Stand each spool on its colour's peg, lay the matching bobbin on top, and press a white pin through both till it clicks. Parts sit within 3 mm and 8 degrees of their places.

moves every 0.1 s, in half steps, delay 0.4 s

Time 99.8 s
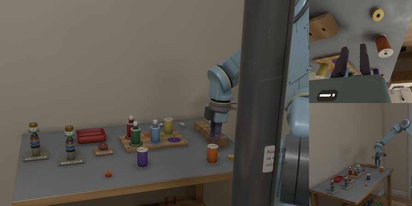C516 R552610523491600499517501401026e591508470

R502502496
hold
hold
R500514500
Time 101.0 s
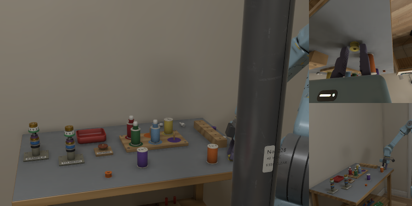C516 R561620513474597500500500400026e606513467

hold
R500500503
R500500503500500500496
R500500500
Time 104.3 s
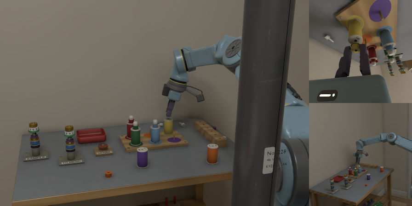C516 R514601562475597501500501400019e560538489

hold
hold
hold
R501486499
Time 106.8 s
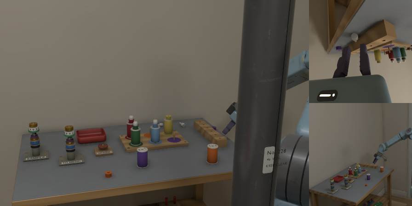C516 R563613553452583527452500412022e614532474

R500530500
R500532500
R500526503
R500514503503500500500
R500506500
R501500499500500500500
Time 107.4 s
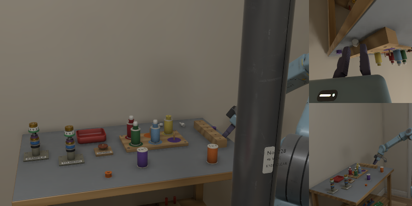C516 R563617553452583526452500412022e614534474

R500500500500500500483
hold
R500500500
R501500501
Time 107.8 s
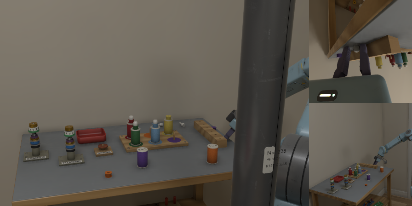C516 R563620553451583527452501412022e615537475

hold
hold
hold
hold
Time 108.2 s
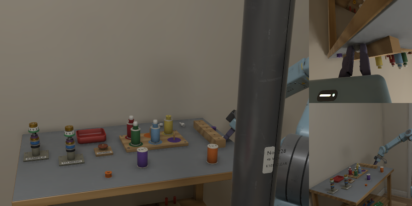C516 R563620553451583527452501412014e615537475

R500482500
R499462501
R496442501497496497500
R490434501495492491500
R474444502488484478500
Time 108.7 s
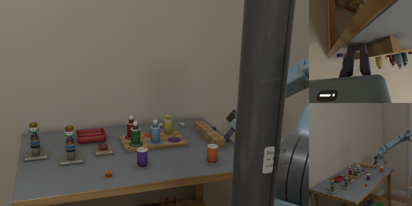C516 R563620553451583527452501412013e615537475

R460464501485476465500
R450476505484472458500
R452478506485470457500
R452478506488470454500
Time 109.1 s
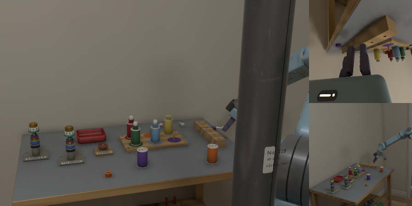C516 R562609554453585525455501411013e612529474

R453480505489470453500
R453478508492470453500
R453480511495470453500
R453478511498470453500
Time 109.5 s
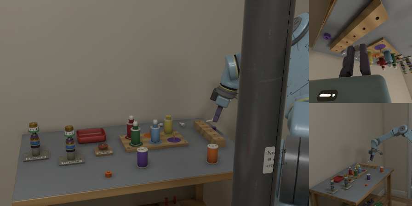C516 R553602555476597507473501404013e590523480

R453478511499470452500
R453476511502470452500
R451476512506470454500
R453476513509470454500
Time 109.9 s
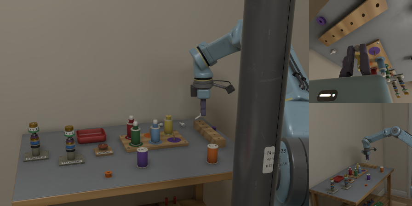C516 R543597556509600500495500400013e566524484

R451476515511470455500
R448480515512468454500
R451484515515470457500
R454496515516474461500e443524485
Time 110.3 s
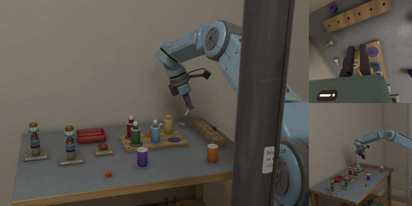C516 R533592559542590507517500401013e543528483

R463504512516478470500e459520491
R476514509511484479500
R486520505506492489500
R494516503502496496500
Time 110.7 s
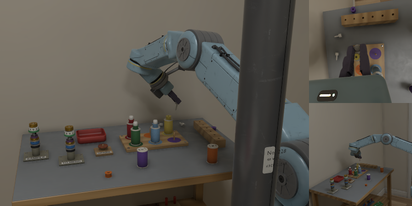C516 R522587562566570527539500408013e526532479

hold
R501500499500500500500
hold
R500502500
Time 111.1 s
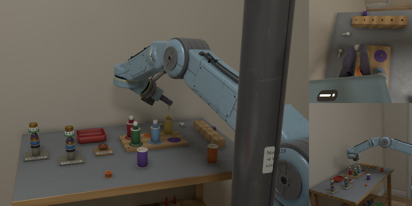C516 R516589564572556540549500413013e519536477

R499512499
R500522500
R500528500
R500528500
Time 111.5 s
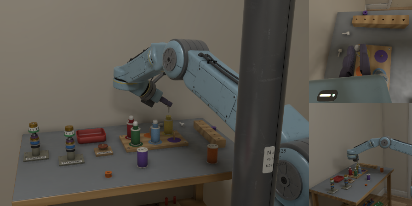C516 R516590564572555541550499413013e519537477

R499524499
R499524499
R500526500
R500524500
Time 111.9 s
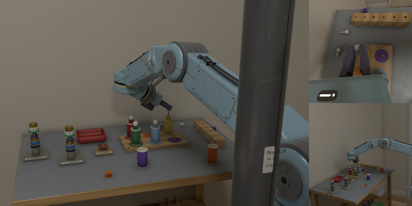C516 R516594564572556541550499413013e519539478

R500524500
R500522500
hold
hold
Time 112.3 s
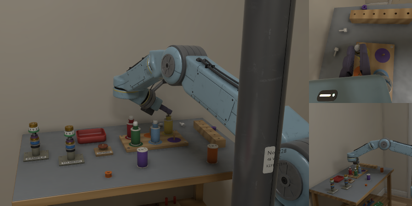C516 R516597564573555541549500413013e518541478

R500506500
R500504500499500501510
R501502499
hold
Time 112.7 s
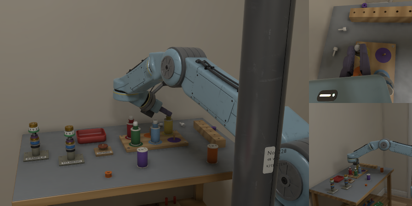C516 R516599564573555542550500413012e518542478

hold
hold
hold
R500486497
R499472493499502501500
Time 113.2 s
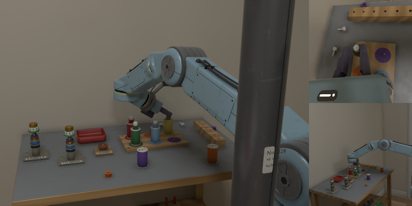C516 R516599564572555541550500413023e518541478

R495470480497508506500
R487480465495512510500
R480488442492520515500
R472494422490528522509
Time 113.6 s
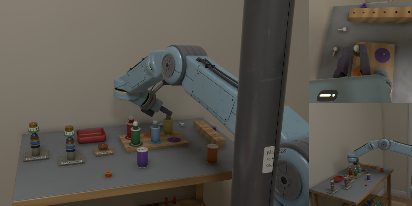C516 R516597563572556541549500413023e519540478

R468498405489534529500
R461500392490538534517e526442484
R459506386493540536500
R456514386494542538500
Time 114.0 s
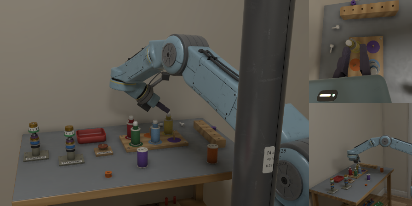C516 R513593553571564530539500408023e519534476

R456520389495540537500
R456526392498540537500
R461530403501536534500
R466530415503532530500
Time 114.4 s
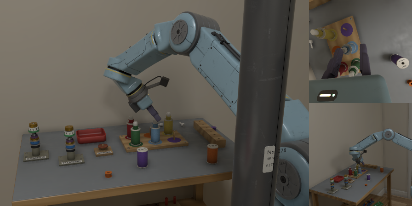C516 R505594531558581508512501401040e523521472

R473526435503526521500
R481520455502518514500
R490512477501510510500
hold
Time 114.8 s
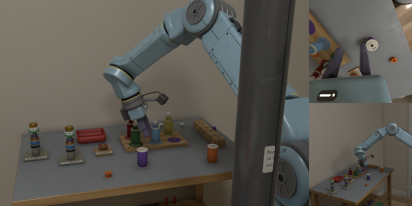C516 R496600508535593495485501401040e531511469

hold
hold
R499514499
R499530501
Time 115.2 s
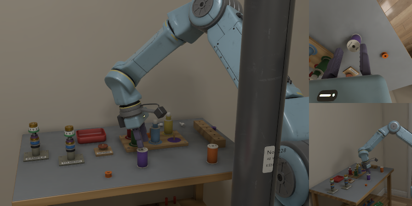C516 R492603500525597494474500403040e534508467

R499540501
R500542500e496526517
R500536500
R501526501
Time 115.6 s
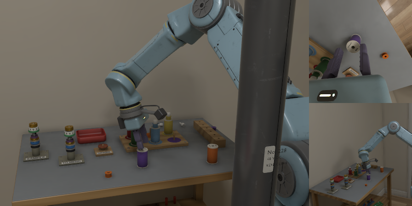C516 R492606500525597493474500403040e534509468

R501512501
hold
hold
R500500500500500500489
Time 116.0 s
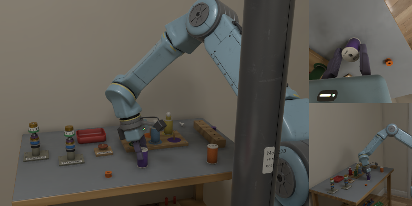C516 R492614500525597493474500403040e533514471

hold
hold
hold
R500500503500500500494
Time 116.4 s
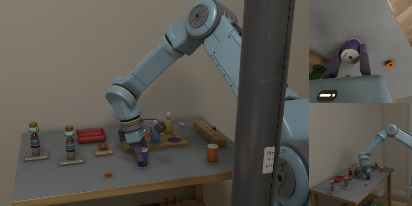C516 R492615501525597493474500403040e533515472

hold
R500500500
hold
hold
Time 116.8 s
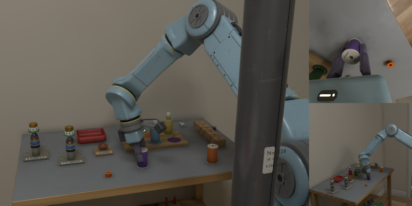C516 R492615501525597493474500403032e533515472

R501486504
R505474509500502500500
R512468522500508500500
R521470538500514500500
R533468557500518500500
R541466571500522500500
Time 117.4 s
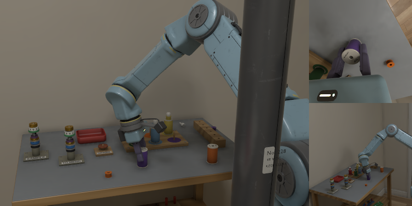C516 R492614501525597493474500403032e533514471

R544470581500526500500
R548474589500530500500
R548482589500530500500
R550488590501530499500
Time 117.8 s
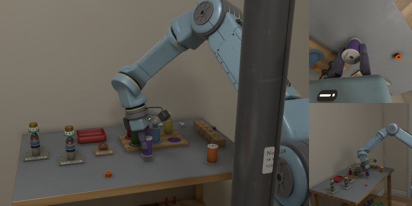C516 R497607509525597491465500406032e537513472

R544498584500528500500
R540502577500526500500
R531506558500518500500
R522506539501512499500
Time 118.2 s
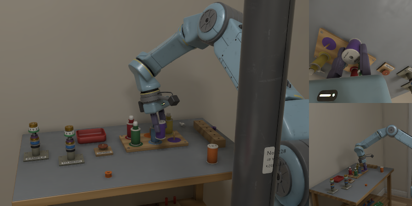C516 R507601527522597486446500416032e541518477

R513504520501508499500
hold
hold
hold
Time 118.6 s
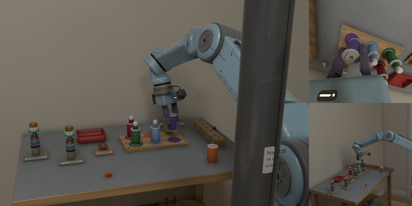C516 R515601543519597482432500427032e541530483

R499510501
R499520501
R499524501
R500522500
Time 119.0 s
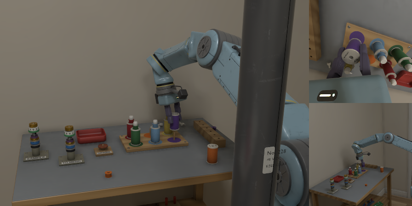C516 R517601546519597482429501430032e541533484

R500526500
R500530500
R500526500
R500518500500500500510
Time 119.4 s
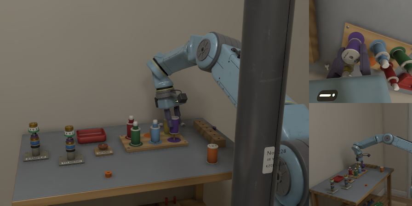C516 R517605546519597482429501429032e541535485

R500510500500500500507
hold
hold
hold
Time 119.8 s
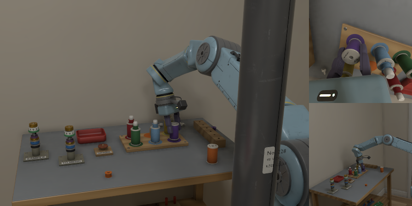C516 R517611546519597482429501429032e541537486

hold
R499482499e507492499
R497464497
R500446500
R505442506501502501500
R520450519505508506500
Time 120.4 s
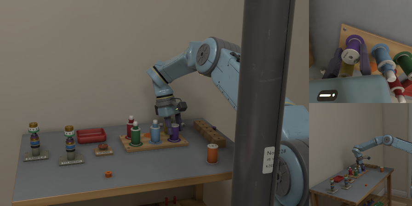C516 R517611546519597482429501429039e541538486

R537472531509514510496
R554492548516522515500
R568504560520526517489
R577514570523528517500
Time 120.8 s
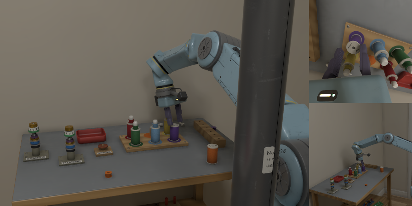C516 R517601547518597482429501430039e542533485

R579524572526530517500
R577526570528530515500
R579526569528530513500
R572526564525528510500
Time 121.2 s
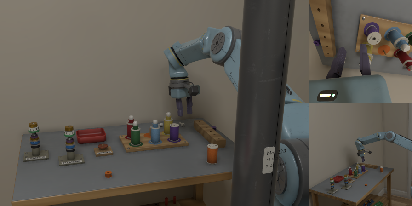C516 R528598556507599491419500441028e552532486

R561524555524524508500
R545528543518518505500
R530530527511510503500
R514536512506506500500
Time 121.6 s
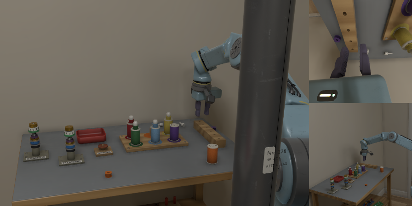C516 R545603571496599511408500460026e565536489

R507534505503502500500
R500522500
R500508500
hold
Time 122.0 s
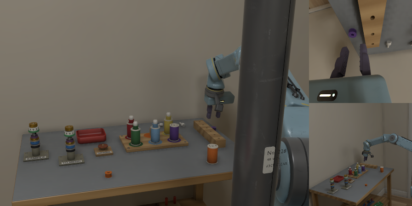C516 R555609581494597524404500473026e570542490

hold
R500514500
R500528500e508520506
R501532501
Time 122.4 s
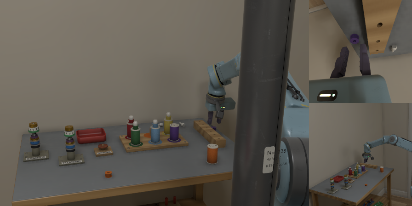C516 R556614581494597525403501474026e571544491

R503524500
R500512500
hold
hold
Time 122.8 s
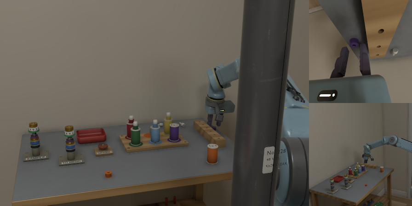C516 R556618581494597525404501474026e572546491

R500500500500500500491
hold
hold
R500500500500500500496
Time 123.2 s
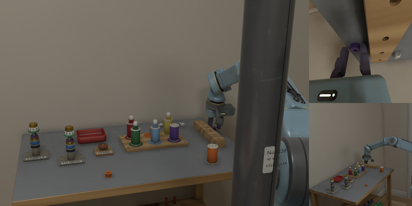C516 R556620581494597525403501474026e572548492

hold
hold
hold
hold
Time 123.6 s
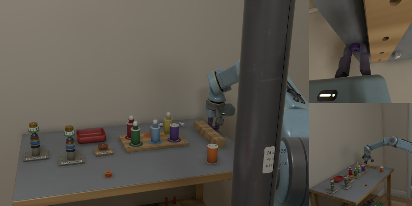C516 R556620581494597525403501474020e572548492

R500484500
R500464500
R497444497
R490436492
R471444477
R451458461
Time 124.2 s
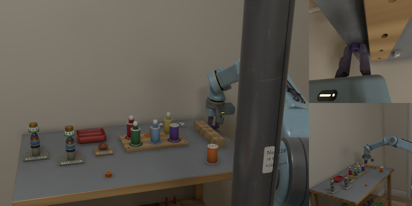C516 R556618581494597525403501474019e572547492

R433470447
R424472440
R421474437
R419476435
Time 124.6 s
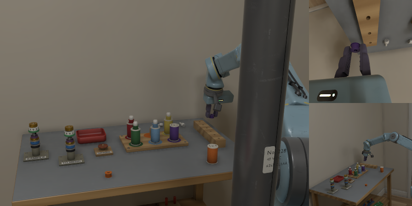C516 R552606578494597525403501474020e571537489

R421478437
R424484440
R433492447e470470479
R448500458
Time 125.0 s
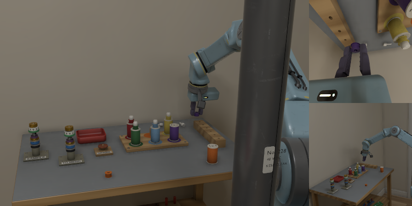C516 R535600565494596526403501474019e566522483

R469510474
R482514486
R492512494
hold
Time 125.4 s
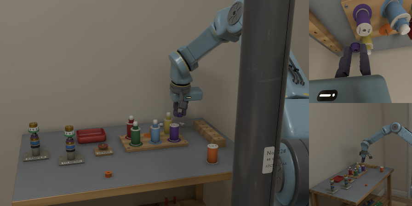C516 R520597552494597526403501474019e558512476

hold
hold
R500510500496500498500
R500520500493500498500
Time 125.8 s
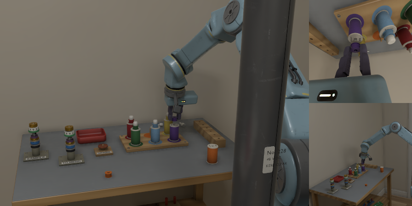C516 R516600550494597525403501474019e555512475

R500522500494500500500
R500514500497500500510
R500506500500500500507
hold
hold
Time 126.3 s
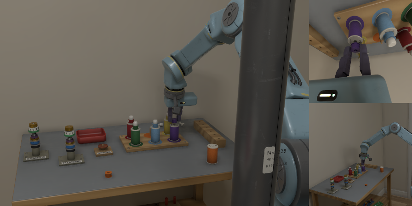C516 R516602550495597523403501474019e555513477

hold
hold
R499486501
R498474504
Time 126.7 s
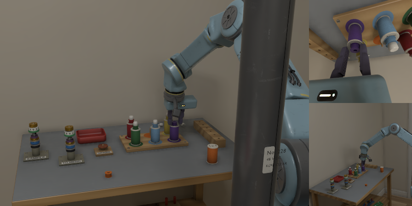C516 R516604550495597522403500474026e555515477

R501472513504500502500
R507478526507498502500
R515482546511496503500
R520486563515494505495
R526500576518494505500
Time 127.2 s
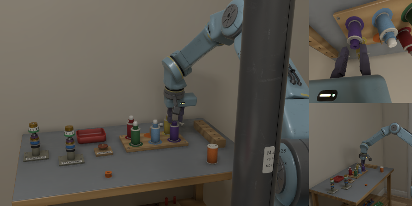C516 R516601550495597522403500474026e555514477

R529516585522492507500
R527538586522492507500
R527552581522494507500
R523558576520494507500
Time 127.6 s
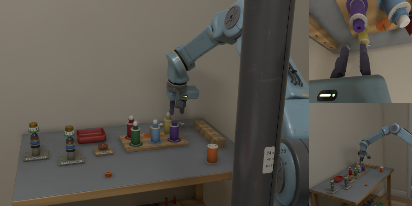C516 R519597559491595530404500471025e557516478

R521552565517494506500
R516540550515496505500
R511528536511498503500
R506514519
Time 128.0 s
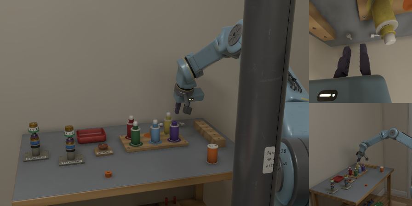C516 R525603577485589543406501466021e561529486

hold
hold
hold
hold
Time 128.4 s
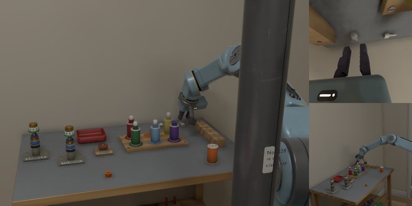C516 R528612589480583551407501463021e563542491

R499516501
R499532501501498501500
R500536500
R503526500
R501514499
